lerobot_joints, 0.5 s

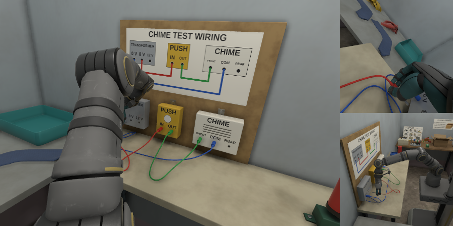R joints -38 42 -21 67 52 70 -92, 493 309 944, 1 -3 -100, -12 99 -3, 8, tips 13 31 103, 18 50 104, 3 52 105. Torso joints 502. Base. Camera -29 -121 1243, 88 35 -33, 40 -91 9
{"j1.pos": -37.5, "j2.pos": 42.4, "j3.pos": -21.1, "j4.pos": 67.3, "j5.pos": 51.8, "j6.pos": 69.8, "j7.pos": -92.3, "grip.pos": 9, "thumb_x.pos": 13.4, "thumb_y.pos": 31.2, "thumb_z.pos": 102.9, "index_x.pos": 17.9, "index_y.pos": 50.3, "index_z.pos": 104.4, "middle_x.pos": 3.1, "middle_y.pos": 52.3, "middle_z.pos": 104.9, "t1.pos": 502.3, "forward.pos": 0.0, "left.pos": 0.0, "turn_left.pos": 0.0}

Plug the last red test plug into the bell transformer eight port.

{"j1.pos": -33.8, "j2.pos": 48.6, "j3.pos": -20.5, "j4.pos": 56.6, "j5.pos": 52.5, "j6.pos": 74.4, "j7.pos": -89.9, "grip.pos": 0, "thumb_x.pos": 13.7, "thumb_y.pos": 40.1, "thumb_z.pos": 99.8, "index_x.pos": 17.6, "index_y.pos": 44.7, "index_z.pos": 102.4, "middle_x.pos": 3.3, "middle_y.pos": 48.3, "middle_z.pos": 103.5, "t1.pos": 502.3, "forward.pos": 0.0, "left.pos": 0.1, "turn_left.pos": 0.0}
